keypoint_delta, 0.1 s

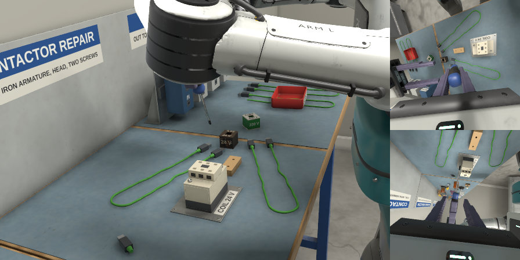R 15 229 886, -40 43 -81, 90 0 -44, 55. L -19 233 813, 17 91 37, -41 41 -82, 29. Base. Camera 478, -3 40 92, 100 7 0

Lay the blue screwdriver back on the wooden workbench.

R486515470 L498499501513488525490512478
